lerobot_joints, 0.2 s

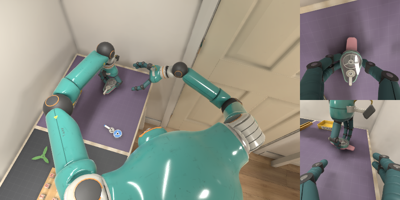R joints 35 41 -19 111 65 -53 61, 528 -93 71, 48 71 -51, 87 -48 15, 110, tips 0 -64 145, 12 63 147, -12 63 147. L joints 92 27 -67 65 -103 89 -89, 566 26 38, 0 0 -100, -81 -58 0, 44, tips 0 34 145, 12 -27 146, -12 -27 146. Torso joints 447. Base. Camera 1 140 917, 40 -26 -88, -42 -91 7
{"right_j1.pos": 35.4, "right_j2.pos": 41.4, "right_j3.pos": -18.6, "right_j4.pos": 111.4, "right_j5.pos": 64.8, "right_j6.pos": -52.5, "right_j7.pos": 60.7, "right_grip.pos": 87, "right_thumb_x.pos": 0.0, "right_thumb_y.pos": -64.2, "right_thumb_z.pos": 145.5, "right_index_x.pos": 11.5, "right_index_y.pos": 62.9, "right_index_z.pos": 146.7, "right_middle_x.pos": -11.5, "right_middle_y.pos": 62.9, "right_middle_z.pos": 146.7, "left_j1.pos": 91.8, "left_j2.pos": 26.6, "left_j3.pos": -66.5, "left_j4.pos": 64.5, "left_j5.pos": -102.7, "left_j6.pos": 88.6, "left_j7.pos": -88.7, "left_grip.pos": 35, "left_thumb_x.pos": 0.0, "left_thumb_y.pos": 34.2, "left_thumb_z.pos": 145.0, "left_index_x.pos": 11.5, "left_index_y.pos": -27.0, "left_index_z.pos": 146.3, "left_middle_x.pos": -11.5, "left_middle_y.pos": -27.0, "left_middle_z.pos": 146.4, "t1.pos": 447.0, "forward.pos": 0.0, "left.pos": 0.0, "turn_left.pos": 0.0}

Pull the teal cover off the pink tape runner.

{"right_j1.pos": 40.8, "right_j2.pos": 33.8, "right_j3.pos": -22.2, "right_j4.pos": 106.7, "right_j5.pos": 54.6, "right_j6.pos": -53.6, "right_j7.pos": 66.4, "right_grip.pos": 87, "right_thumb_x.pos": 0.0, "right_thumb_y.pos": -64.5, "right_thumb_z.pos": 145.8, "right_index_x.pos": 11.5, "right_index_y.pos": 62.6, "right_index_z.pos": 146.6, "right_middle_x.pos": -11.5, "right_middle_y.pos": 62.6, "right_middle_z.pos": 146.6, "left_j1.pos": 88.9, "left_j2.pos": 33.2, "left_j3.pos": -66.5, "left_j4.pos": 76.0, "left_j5.pos": -102.2, "left_j6.pos": 89.2, "left_j7.pos": -89.7, "left_grip.pos": 23, "left_thumb_x.pos": 0.0, "left_thumb_y.pos": -1.7, "left_thumb_z.pos": 130.9, "left_index_x.pos": 11.5, "left_index_y.pos": 3.0, "left_index_z.pos": 135.3, "left_middle_x.pos": -11.5, "left_middle_y.pos": 4.1, "left_middle_z.pos": 134.4, "t1.pos": 446.9, "forward.pos": 0.0, "left.pos": -0.1, "turn_left.pos": 0.0}
